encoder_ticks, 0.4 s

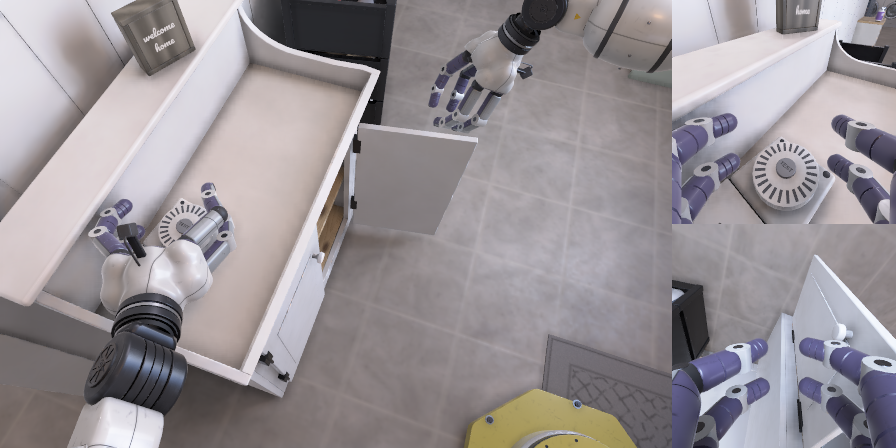R joints 93 15 -95 49 -72 66 49, 996 -94 564, 14 38 -91, -94 33 0, 39, tips 29 -32 234, 29 32 234, -29 32 234, -29 -33 234. L joints -29 105 21 110 -132 16 -35, 870 616 765, 88 -19 -43, -21 -98 1, 122, tips 29 74 234, 29 -74 234, -29 -74 234, -29 74 235. Torso joints 314. Camera 419 487 1432, 41 -18 -89, -42 -91 -1
3101,2219,967,2602,1225,2800,2609,39,29,-32,234,29,32,234,-29,32,234,-29,-33,234,1720,3247,2291,3295,548,2225,1653,122,29,74,234,29,-74,234,-29,-74,234,-29,74,235,314

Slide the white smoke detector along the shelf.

3101,2220,968,2604,1226,2799,2609,40,29,-33,234,29,33,235,-29,33,235,-29,-32,235,1607,3211,2388,3288,432,2203,1713,122,29,74,234,29,-74,234,-29,-74,235,-29,74,234,314
